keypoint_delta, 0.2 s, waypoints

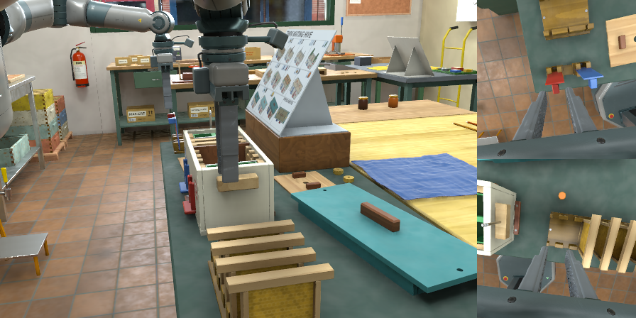R -23 217 661, 0 100 0, 18 1 -98, 32. L -240 248 1473, 1 100 0, 19 0 -98, 36. Base. Camera 393, -1 29 96, 100 3 0

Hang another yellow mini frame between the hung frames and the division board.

R524510445500500499500499498 L500500500500500500500500500 B500500500
